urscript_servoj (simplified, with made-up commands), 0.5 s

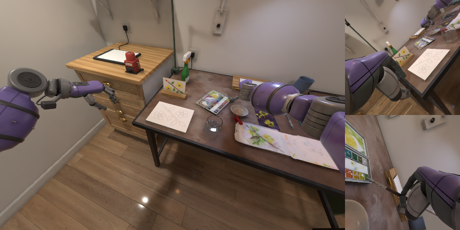R joints 91 57 -83 54 7 -41 59, 628 -628 86, 9 -67 -74, 91 -24 33, 0, tips 18 37 106, 19 54 108, 6 45 63, -10 43 56. L joints 83 38 -39 80 89 -66 -39, 619 131 190, 13 -25 -96, -45 85 -28, 32, tips 15 -23 124, 21 -70 126, 4 -70 125, -13 -71 122. Torso joints 392. Base. Camera 176 -22 522, 66 -19 -72, -28 -96 0
right: servoj([1.5922, 0.9961, -1.4551, 0.9481, 0.1194, -0.7122, 1.0262])
right: rq_move(255)
right: set_thumb([0.018, 0.037, 0.106])
right: set_index([0.019, 0.054, 0.108])
right: set_middle([0.006, 0.045, 0.063])
right: set_ring([-0.010, 0.043, 0.056])
left: servoj([1.4564, 0.6553, -0.6843, 1.4003, 1.5523, -1.1457, -0.6871])
left: rq_move(171)
left: set_thumb([0.015, -0.023, 0.124])
left: set_index([0.021, -0.070, 0.126])
left: set_middle([0.004, -0.070, 0.125])
left: set_ring([-0.013, -0.071, 0.122])
set_torso([0.392])
set_base([0.000, 0.000, 0.0000])

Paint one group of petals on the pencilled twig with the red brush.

right: servoj([1.5685, 0.9595, -1.4495, 0.8849, 0.0918, -0.6812, 1.0551])
right: set_thumb([0.018, 0.048, 0.101])
right: set_index([0.022, 0.041, 0.098])
left: servoj([1.4566, 0.6548, -0.6844, 1.3994, 1.5524, -1.1459, -0.6876])
left: set_thumb([0.015, -0.024, 0.124])
set_base([0.000, 0.000, 0.0001])
